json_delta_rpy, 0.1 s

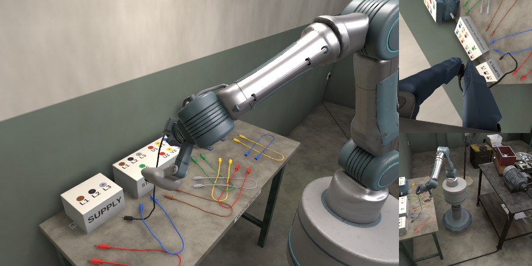R 319 478 357, 76 -17 -63, -42 60 -67, 11. Base. Camera -196 765 731, 70 -50 -52, -56 -83 4

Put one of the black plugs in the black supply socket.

{"arm": {"position": {"x": -2.1, "y": -2.0, "z": 12.4}, "rotation": {"roll": 4.5, "pitch": 2.6, "yaw": -4.2}, "grip": 0.00}}
